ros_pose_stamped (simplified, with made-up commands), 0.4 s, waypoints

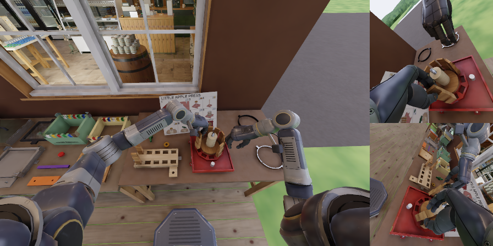R 410 -251 271, 2 0 -100, 26 97 0, 21, tips 15 29 124, 23 65 125, 7 65 125, -10 40 66, -22 39 59. L 497 -92 257, 1 -1 -100, -37 93 -1, 5, tips 15 -36 124, 24 -56 125, 6 -55 125, -10 -43 56, -22 -42 51. Base. Camera 112 -4 800, 65 -1 -76, -2 -100 0
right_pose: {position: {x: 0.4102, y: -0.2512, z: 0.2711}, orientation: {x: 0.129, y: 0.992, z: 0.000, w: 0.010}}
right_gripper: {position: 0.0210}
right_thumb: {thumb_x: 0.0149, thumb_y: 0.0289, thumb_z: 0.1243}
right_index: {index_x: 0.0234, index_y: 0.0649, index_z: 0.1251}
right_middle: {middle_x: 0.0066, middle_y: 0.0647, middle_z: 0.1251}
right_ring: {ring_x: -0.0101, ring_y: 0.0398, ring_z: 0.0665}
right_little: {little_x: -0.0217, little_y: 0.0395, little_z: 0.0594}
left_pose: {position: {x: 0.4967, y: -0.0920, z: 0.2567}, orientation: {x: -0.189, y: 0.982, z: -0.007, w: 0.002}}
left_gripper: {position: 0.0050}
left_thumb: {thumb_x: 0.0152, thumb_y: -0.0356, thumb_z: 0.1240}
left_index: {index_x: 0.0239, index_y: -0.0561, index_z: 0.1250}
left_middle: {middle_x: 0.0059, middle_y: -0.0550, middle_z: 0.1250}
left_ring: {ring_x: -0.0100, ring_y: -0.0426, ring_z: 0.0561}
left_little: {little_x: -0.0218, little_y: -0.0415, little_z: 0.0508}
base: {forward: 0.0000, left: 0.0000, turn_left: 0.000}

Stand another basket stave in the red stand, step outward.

right_pose: {position: {x: 0.4101, y: -0.2511, z: 0.2712}, orientation: {x: 0.129, y: 0.992, z: -0.001, w: 0.010}}
right_gripper: {position: 0.0212}
right_thumb: {thumb_x: 0.0146, thumb_y: 0.0282, thumb_z: 0.1243}
right_middle: {middle_x: 0.0058, middle_y: 0.0655, middle_z: 0.1252}
right_ring: {ring_x: -0.0102, ring_y: 0.0398, ring_z: 0.0665}
right_little: {little_x: -0.0216, little_y: 0.0397, little_z: 0.0592}
left_pose: {position: {x: 0.4994, y: -0.1083, z: 0.2201}, orientation: {x: -0.159, y: 0.987, z: -0.007, w: 0.003}}
left_gripper: {position: 0.0000}
left_thumb: {thumb_x: 0.0171, thumb_y: -0.0522, thumb_z: 0.1180}
left_index: {index_x: 0.0224, index_y: -0.0492, index_z: 0.1222}
left_middle: {middle_x: 0.0053, middle_y: -0.0463, middle_z: 0.1212}
left_ring: {ring_x: -0.0101, ring_y: -0.0428, ring_z: 0.0560}
left_little: {little_x: -0.0214, little_y: -0.0416, little_z: 0.0507}
